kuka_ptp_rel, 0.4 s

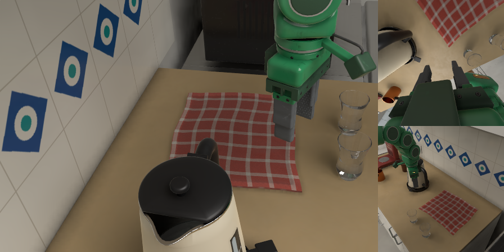R joints -57 7 3 20 -6 27 34, 391 459 199, 0 1 -100, 38 -93 -1, 53. Camera 10 804 616, 71 -32 -63, -48 -87 -10

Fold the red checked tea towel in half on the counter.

PTP_REL {A1 0.62, A2 -0.08, A3 2.60, A4 2.79, A5 -5.30, A6 -3.63, A7 -14.86}
GRIP(39.9)
